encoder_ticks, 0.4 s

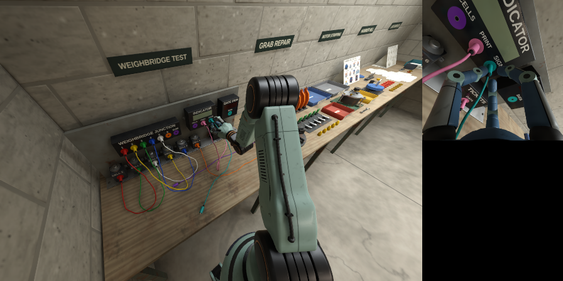R joints 29 39 118 -30 -70 71, 613 -212 1063, 100 -1 -9, 4 -87 50, 21, tips 0 -19 147, 16 9 147, -16 9 146. Torso joints 310. Base. Camera 40 167 1567, 62 -38 -69, -52 -85 0
2377,2494,3392,1701,1250,2861,21,0,-19,147,16,9,147,-16,9,146,310,0,0,2048

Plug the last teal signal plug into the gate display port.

2430,2388,3509,1633,1287,2875,22,0,-19,147,16,10,147,-17,9,146,310,0,0,2048
